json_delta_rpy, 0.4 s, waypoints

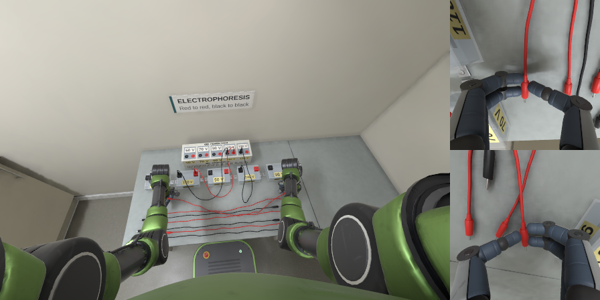R 396 -385 842, 2 1 -100, 92 38 2, 7, tips 0 -13 129, 12 11 130, -12 11 131. L 422 278 841, 4 -1 -100, -97 25 -4, 6, tips 0 12 128, 12 -10 130, -12 -11 131. Base. Camera 104 -7 1795, 55 -5 -84, -9 -100 0

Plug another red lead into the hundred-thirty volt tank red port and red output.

{"right": {"position": {"x": -0.5, "y": -0.1, "z": -1.5}, "grip": 0.00, "thumb": {"thumb_x": 0.0, "thumb_y": 4.0, "thumb_z": -3.0}, "index": {"index_x": 0.0, "index_y": -2.7, "index_z": -1.3}, "middle": {"middle_x": 0.0, "middle_y": -2.7, "middle_z": -1.3}}, "left": {"position": {"x": -1.2, "y": 1.0, "z": -0.5}, "grip": 0.00, "thumb": {"thumb_x": 0.0, "thumb_y": -3.8, "thumb_z": -2.0}, "index": {"index_x": 0.0, "index_y": 2.1, "index_z": -1.2}, "middle": {"middle_x": 0.0, "middle_y": 2.8, "middle_z": -1.6}}, "base": {"forward": 0.3, "left": 0.0, "turn_left": 0.0}}
